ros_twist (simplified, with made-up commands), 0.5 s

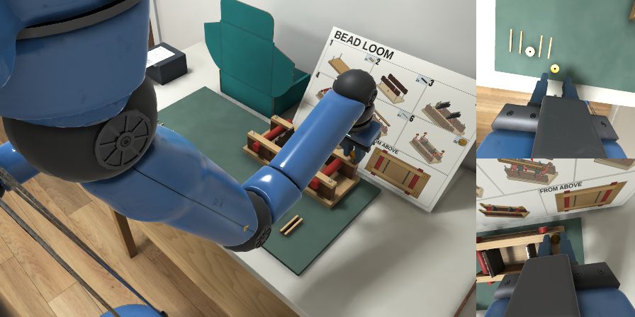R 642 -204 109, 34 1 -94, 2 -100 0, 20. L 375 211 79, 34 -1 -94, -1 -100 0, 32. Base. Camera -16 -481 734, 51 51 -69, 70 -72 -1

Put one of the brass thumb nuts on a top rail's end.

right_twist: {linear: {x: 0.000, y: 0.000, z: 0.000}, angular: {x: 0.00, y: 0.00, z: 0.00}}
right_gripper: {position: 0.000}
left_twist: {linear: {x: 0.004, y: 0.002, z: -0.014}, angular: {x: 0.00, y: 0.00, z: 0.02}}
left_gripper: {position: 0.032}
cmd_vel: {linear: {x: 0.000, y: 0.000}, angular: {z: 0.000}}
